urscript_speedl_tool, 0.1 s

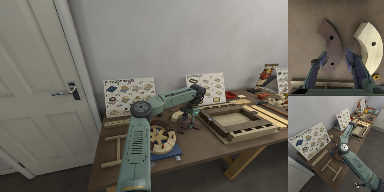R 307 495 500, 0 100 0, -25 0 97, 55. Base. Camera 534, 0 49 87, 100 0 0

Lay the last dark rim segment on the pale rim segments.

speedl(in_tool([0.005, 0.005, 0.055, 0.00, 0.00, 0.00]), a=5)
rq_move(138)
set_base([0.000, 0.000, 0.00])
